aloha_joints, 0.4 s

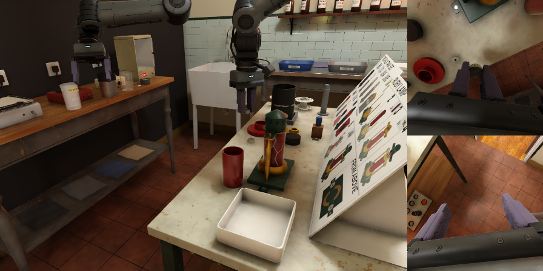R joints 29 -2 57 77 66 -101 22, 455 -474 251, 44 36 -82, 64 -77 0, 94. L joints 59 11 -113 89 -60 -30 38, 303 25 154, 0 0 -100, 78 -62 0, 23. Torso joints 771. Base. Camera 1062 279 415, -80 -44 -40, -46 89 -4
[1.028, 0.191, -1.968, 1.549, -1.053, -0.522, 0.656, 0.25, 0.506, -0.027, 0.989, 1.348, 1.155, -1.762, 0.381, 1.00, 0.771, 0.000, 0.000, 0.000]

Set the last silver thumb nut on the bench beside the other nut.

[1.002, 0.026, -2.208, 1.355, -0.827, -0.426, -0.127, 0.14, 0.505, -0.027, 0.989, 1.349, 1.155, -1.764, 0.381, 1.00, 0.771, 0.000, 0.000, 0.000]
